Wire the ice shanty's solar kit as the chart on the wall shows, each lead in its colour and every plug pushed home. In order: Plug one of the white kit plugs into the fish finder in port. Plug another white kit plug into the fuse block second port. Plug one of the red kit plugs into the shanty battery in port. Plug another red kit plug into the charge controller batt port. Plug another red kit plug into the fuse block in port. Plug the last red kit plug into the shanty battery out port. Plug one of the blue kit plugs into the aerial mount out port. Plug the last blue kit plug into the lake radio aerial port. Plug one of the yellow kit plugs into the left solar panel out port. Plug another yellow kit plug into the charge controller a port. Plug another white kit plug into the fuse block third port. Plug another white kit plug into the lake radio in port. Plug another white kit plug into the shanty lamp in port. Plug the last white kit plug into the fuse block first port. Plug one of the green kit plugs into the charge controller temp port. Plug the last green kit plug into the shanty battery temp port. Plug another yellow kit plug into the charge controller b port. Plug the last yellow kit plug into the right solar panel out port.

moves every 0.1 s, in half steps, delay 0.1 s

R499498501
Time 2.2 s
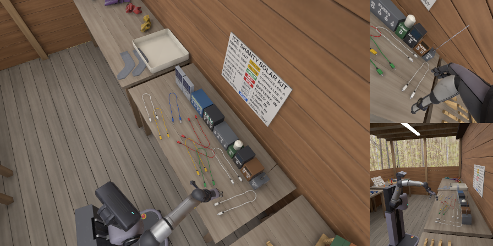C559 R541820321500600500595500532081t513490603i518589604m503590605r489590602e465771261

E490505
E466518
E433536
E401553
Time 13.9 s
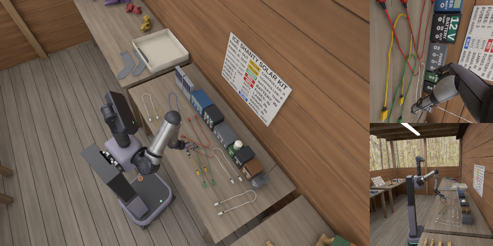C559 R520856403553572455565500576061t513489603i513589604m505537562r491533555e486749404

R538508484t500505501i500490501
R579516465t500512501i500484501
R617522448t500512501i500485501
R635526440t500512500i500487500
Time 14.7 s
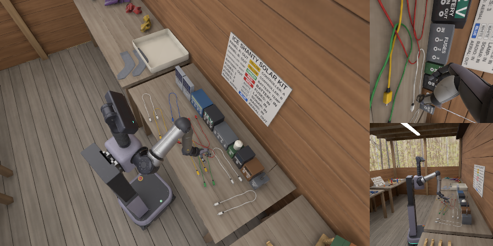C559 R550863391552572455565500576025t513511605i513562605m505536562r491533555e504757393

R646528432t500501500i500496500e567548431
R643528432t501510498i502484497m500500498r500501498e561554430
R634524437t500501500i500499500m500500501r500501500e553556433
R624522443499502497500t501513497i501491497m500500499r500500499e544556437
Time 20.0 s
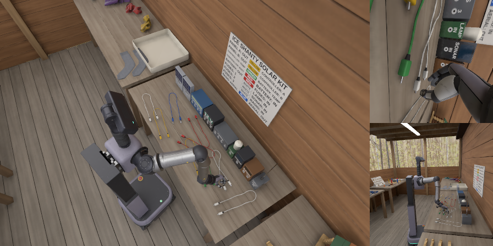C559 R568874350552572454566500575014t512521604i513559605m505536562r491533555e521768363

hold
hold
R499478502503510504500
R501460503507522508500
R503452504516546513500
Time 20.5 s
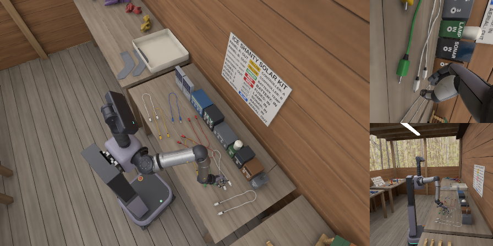C559 R568872350549573453569500572014t512521604i513558605m505536562r491533555e520765363

R503458504524568519500
R502466505533584519500
R503474508537592519500
R500478509542594515500
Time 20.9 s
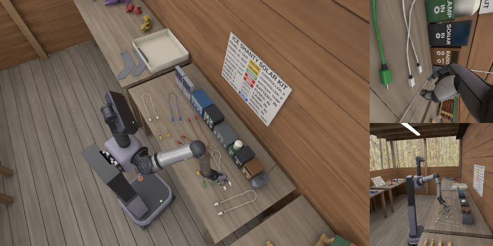C559 R568866350521585451592500538014t512520604i513558605m505536562r491533555e517757366

R500480509543594509500
R497480510544594502500e481488544
R495484509545594496500e480496551
R494486508543594491500e481502553
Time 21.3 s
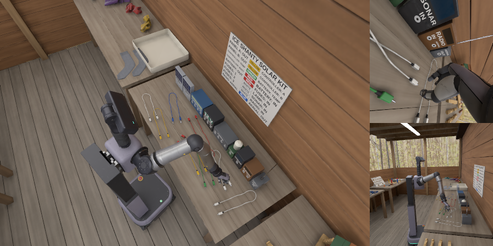C559 R567864352498594465600500494014t512520604i513558605m505536562r491533555e515755372

R494488508541594485500e484504544
R491490509540594480500e491496518
R488494510538594475500e499496497
R486496509534596470500e502496492
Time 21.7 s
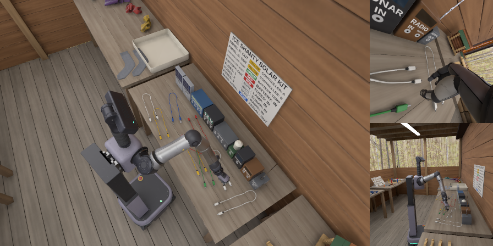C559 R566863354496600494580500439014t512520604i513558605m505536562r491533555e512754378

R485498508528596467500e501500498
R484498510523596465500e498506512
R484502514519594463500
R484504514514594460500
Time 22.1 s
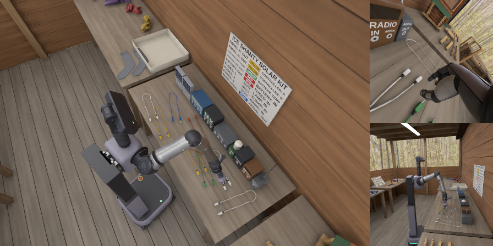C559 R565862356513599506543500410014t512520604i513558605m505536562r491533555e512754378

R483506516509594457500
R485508517502594456500
R485512517495594457500
R486514518490594459500e501564537
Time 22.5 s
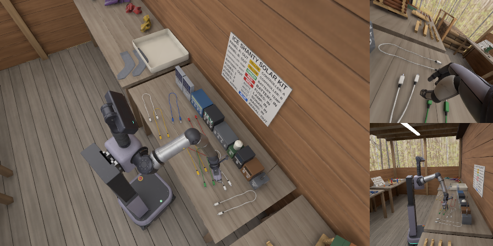C559 R564864358537593497492500400014t512520604i513558605m505536562r491533555e512758383

R489516517485594459500
R493520514480594460500e516594513
R497524510477590466500e528606485
R506532497478576473500e531612466
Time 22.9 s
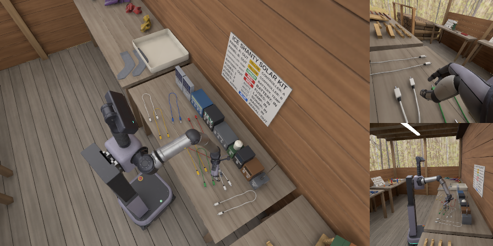C559 R563866360548581467443500418014t512520604i513558605m505536562r491533555e513769387

R514534482482556482500
R513526480488534489500
hold
hold
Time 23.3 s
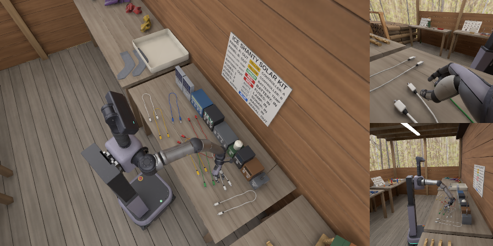C559 R565871357542573446421499439014t512520604i513558605m505536562r491533555e517786383

hold
hold
hold
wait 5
R508508488501498498500
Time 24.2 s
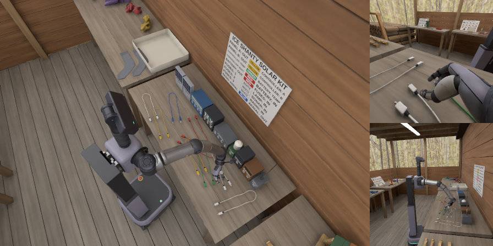C559 R565871356541572445420499440014t512520604i513558605m505536562r491533555e517788382

R519522476
R526534466
R529542466501498498500
R525542470
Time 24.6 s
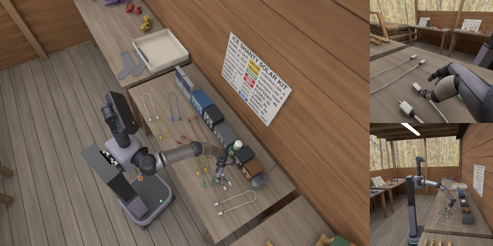C559 R569876352542572445421500439014t512520604i513558605m505536562r491533555e517795379

R516538479t501504500i500497500e496564469
R507524486t501505500i500496500e497544476
R502512492t500505500i500496500e499524484
Rt500504500i500496500
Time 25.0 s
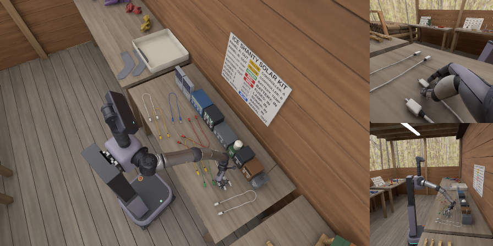C559 R572881349543572445421500439009t513525604i513555605m505536562r491533555e517803375

Rt500504500i500496500
Rt500504500i500496500
Rt500501500i500499500
Rt501510497i502490497m500500499r500501499
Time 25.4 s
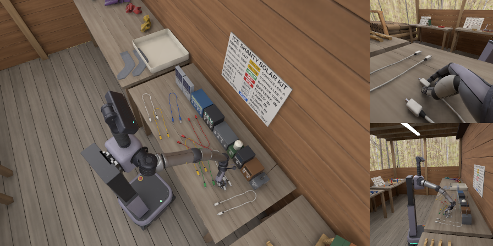C559 R572881349543572445421501439005t513527605i513553606m505536562r491533555e517803375

Rt502520492i504480492m500500498r500500498
Rt503527487i505474487m500500497r500500497
R497492501t503525488m500500497
R499468502t505524489i501474487m500500497r500500498
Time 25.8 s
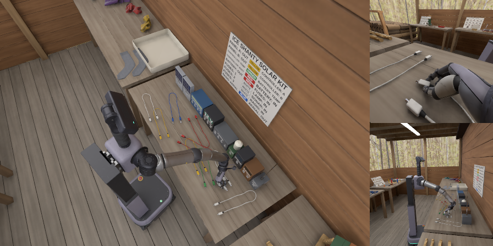C559 R572881349543572446421501439000t511531603i515551605m505536559r491534553e517803375

R499438502t507524489m500500497r500500498
R499400502r500500498
R497370501498500499500i504475487m500500497r500500498
R498346504
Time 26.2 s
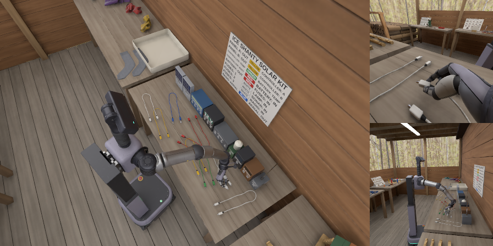C559 R572869350543572446421501438000t510530604i514550605m505536556r491534550e520788375

R498330504496498498500t508525488m500500498r500501498e491350495
R500322504495498497500e479356493
R500318504495498497500e470366493
R501318507493498496500m500501499r500501499
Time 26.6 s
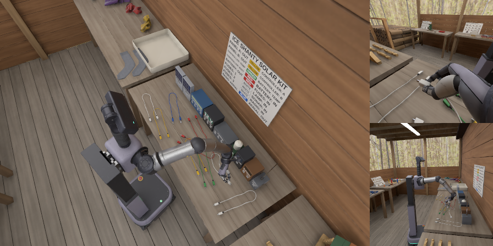C559 R573841351545570445422501437001t513530604i513550605m505536554r491535548e517764374

R501318507492496494500
R502320510489496492500
R502318510486494488500
R503320511484494487500
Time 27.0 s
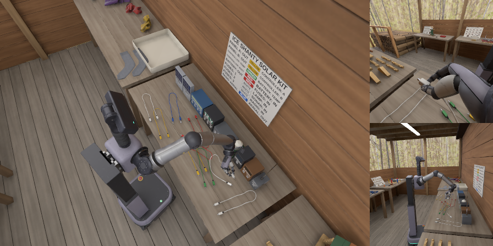C559 R573812352549566443424501435001t515530604i513550605m505537553r491535548e510747373

R502320513481492484500t502525488r500501499e443432506
R502320513479490480500e442440513
R502320513475488478500e440446516
R501322512473484475500e440450516
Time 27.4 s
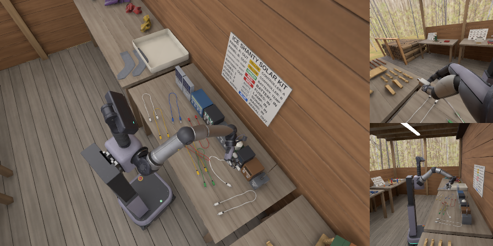C559 R575787354557556440427501432001t515530604i513550605m505537553r491536547e503738373

R501326512470482471500e440454516
R499338511470482466500
R499352511470482466500
R498374508474484468500
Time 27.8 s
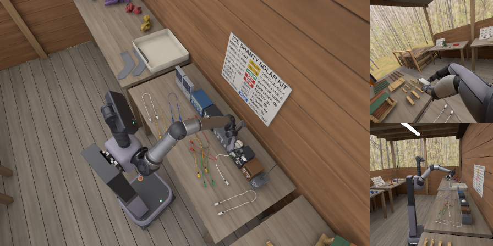C559 R576756355572534439435501424001t515530604i513550605m505537553r491536547e492729376

R499392506476486472500
R497410505480488474500
R498422504482488477500
R498428504484488478500
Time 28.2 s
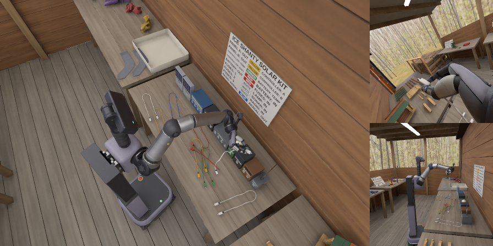C559 R576740356580516442441500419001t515530604i513550605m505537553r491536547e486726377

R498432504484488478500t501525488
R496432503486488479500
R496432503486490479500
R495432502486490479500
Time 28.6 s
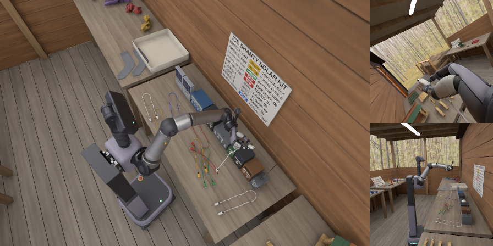C559 R577731357584503446446500416001t513530604i513550605m505537553r491536547e484725377

R496436503488490480500e483494507
R495452502
R496472500496496491500
hold
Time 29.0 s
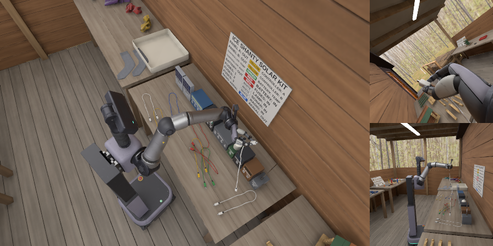C559 R577721357586492450450500413001t511530604i513550605m505537553r491536547e481723378

hold
Rt506524489
hold
hold
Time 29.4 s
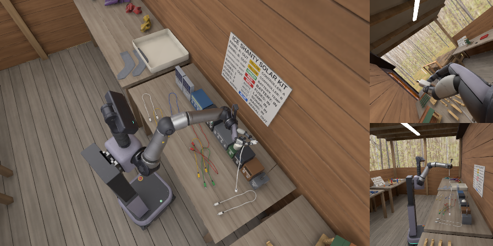C559 R577720357586491450450500413001t511530604i513550605m505537553r491536547e481723378

hold
R496498503
hold
hold
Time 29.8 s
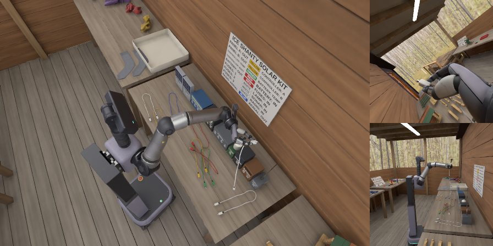C559 R577720357586491450450500413001t512530604i513550605m505537553r491536547e481723378

hold
R489536499503496504500
R482576495504490509500
R473618495507484513500
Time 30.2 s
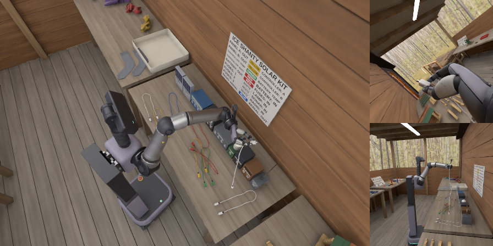C559 R576725357587493452452500412001t512530604i513550605m505537553r491536547e479723378

R467642494508480515500
R462658496509476518500
R458664498509474522500e478492500
R457668500509472525500e487498502
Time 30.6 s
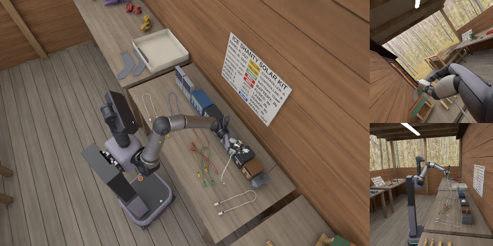C559 R571750356593503463463500407001t512530604i513550605m505537553r491536547e475721377

R458668503509470525500
R461668507509470527500
R462668507508468529500
R466670509505468530500
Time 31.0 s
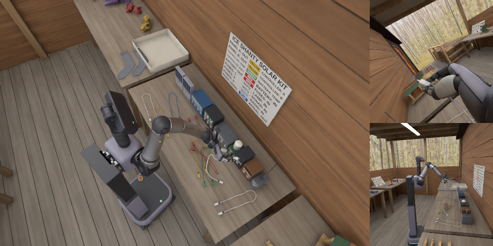C559 R565777358596517480480500402001t512530604i513550605m505537553r491536547e476722378

R468670513505466530500t506525489
R472670515504464531500
R477670518501464532500
R484670521500462534500
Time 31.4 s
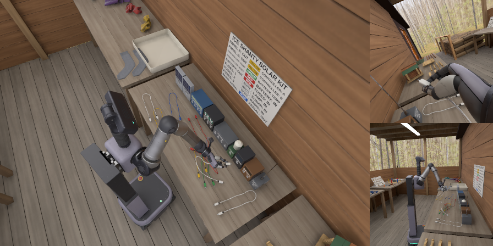C559 R562802360595531497496500400002t513530604i513550605m505537553r491536547e482726381

R491670522498462535500
R500668527495460536500
R511668531495460536500
R524664537492458537500
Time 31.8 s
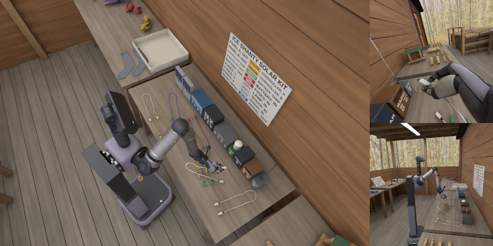C559 R561833365585550517520499402002t514530604i513550605m505537553r491536547e500742386

R540658541490458536500
R558648548487458534500e556612509
R575634555487460529500e542608510
R588610561489470521500
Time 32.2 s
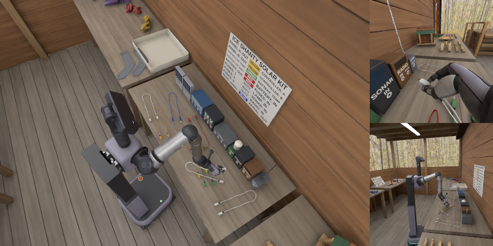C559 R568856372570565530539500408002t515530604i513550605m505537553r491536547e508756387

R594586562493480514500
R589558558
R578534550
R552516534t502525488
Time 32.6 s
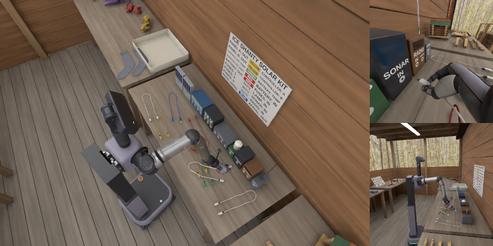C559 R583871382561572534549500413002t515530604i513550605m505537553r491536547e512775389

R527504521500498500500
R509498509
hold
hold
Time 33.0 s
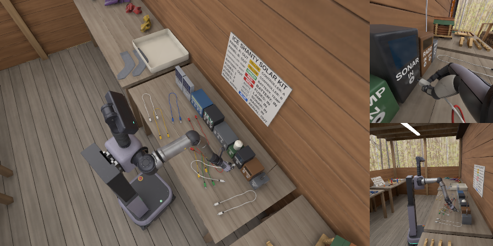C559 R587872384560572535550500413002t514530604i513550605m505537553r491536547e512777390

hold
hold
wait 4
R499498497
hold
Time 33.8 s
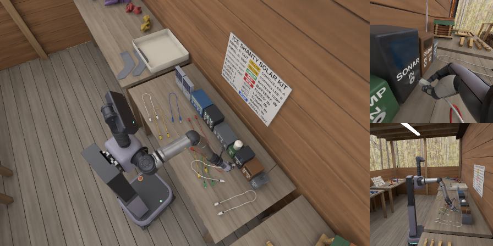C559 R587872384560572535550500413002t514530604i513550605m505537553r491536547e512777390

hold
hold
hold
hold
R500498500501488498500
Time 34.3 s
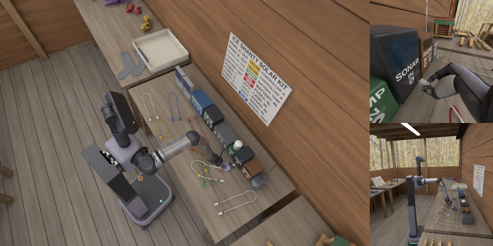C559 R587872384560572535550500413002t514530604i513550605m505537553r491536547e513777389

R502500501502476496500
R503502499503468495500t501524489i505474487
R502502501505466496500
R504500502504474497500
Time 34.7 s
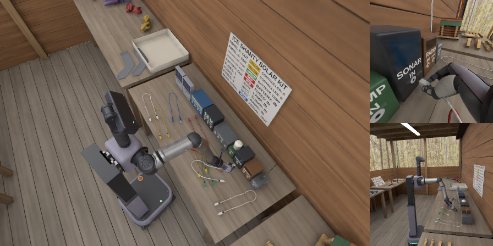C559 R588872384556570544562499421001t513530604i513550605m505537553r491536547e515777385

R506498505
R508498506
R509498509t505524489
R508498506
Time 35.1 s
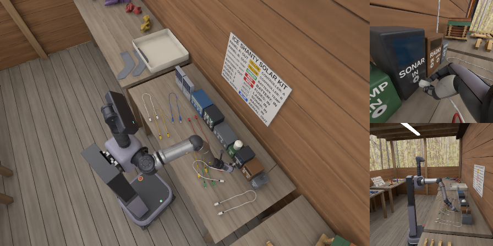C559 R589872385554569548567500426001t510530604i514550605m505537553r491536547e517777382

R508498506
hold
hold
Rt508524489
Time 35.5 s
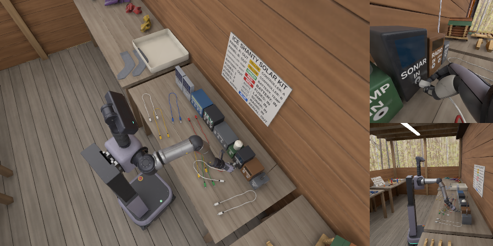C559 R590872385554569548567500426001t510530604i514550605m505537553r491536547e517778382

hold
hold
hold
R490498497
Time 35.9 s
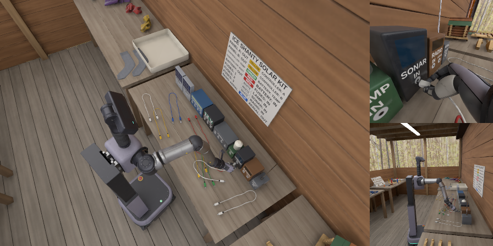C559 R590872385553570548567500426001t510530604i514550605m505537553r491536547e517778382

R480498492
R480498490
hold
hold
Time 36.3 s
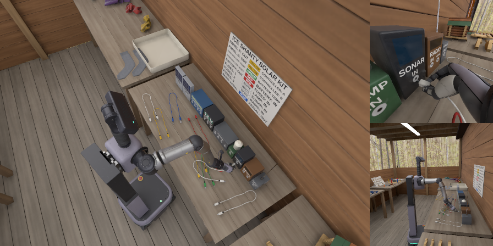C559 R588872384553570548567500426001t512530604i514550605m505537553r491536547e517777382

hold
hold
R497498501
hold
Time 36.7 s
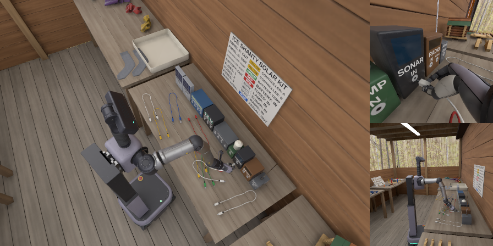C559 R588872384554569548567500426001t513530604i514550605m505537553r491536547e517777382

hold
hold
R499496502496514503500
R500496504495526504500
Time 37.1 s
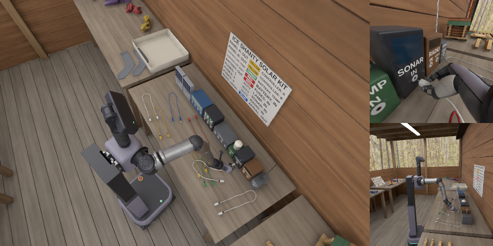C559 R588872384554569548567500425001t513530604i514550605m505537553r491536547e517777382

R500496509497526505500
R500496509
R503498506
R506498505
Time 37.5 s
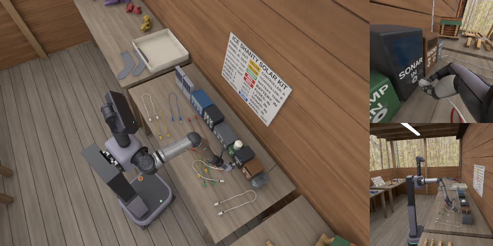C559 R588872385557572540557500418001t513530604i514550605m505537553r491536547e514777387

R509498505
R508498506
hold
hold
